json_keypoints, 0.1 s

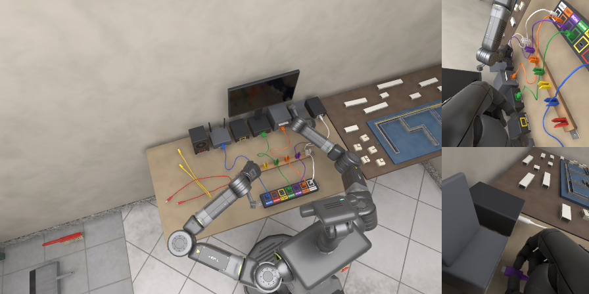R 603 -454 22, 32 -8 -94, -22 -98 1, 2, tips 18 34 106, 18 58 108, 6 45 63, -10 43 56, -22 42 51. L 447 37 222, 53 2 -85, -3 100 0, 12, tips 15 -28 124, 15 -66 125, 6 -44 74, -10 -40 66, -21 -39 59. Base. Camera 17 371 1461, 43 -21 -88, -50 -87 -4
{"right": {"points": [564.7, -444.4, 135.3, 605.7, -443.3, 22.0, 600.8, -465.2, 22.2], "thumb": [17.8, 34.1, 106.3], "index": [18.5, 57.6, 108.4], "middle": [6.4, 45.5, 62.6], "ring": [-10.1, 43.4, 55.7], "little": [-21.8, 41.7, 51.0]}, "left": {"points": [383.7, 34.6, 324.2, 446.4, 52.8, 222.3, 447.4, 20.8, 222.2], "thumb": [15.0, -27.8, 123.9], "index": [15.4, -66.0, 125.2], "middle": [6.3, -43.8, 74.0], "ring": [-10.2, -40.4, 65.9], "little": [-21.0, -39.3, 59.5]}, "base": [0.0, 0.0, 0.000]}

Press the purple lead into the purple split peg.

{"right": {"points": [554.3, -442.5, 129.9, 606.1, -443.9, 21.2, 602.0, -463.6, 21.4], "thumb": [19.0, 46.7, 99.7], "index": [20.3, 45.6, 101.3], "middle": [6.4, 45.5, 62.5], "ring": [-10.2, 43.6, 55.5], "little": [-21.4, 41.4, 51.4]}, "left": {"points": [383.1, 34.2, 324.5, 445.9, 52.2, 222.6, 446.9, 20.6, 222.5], "thumb": [15.1, -27.1, 124.2], "index": [14.7, -66.1, 125.0], "middle": [6.3, -43.6, 73.6], "ring": [-10.3, -39.7, 65.3], "little": [-20.7, -39.4, 59.7]}}
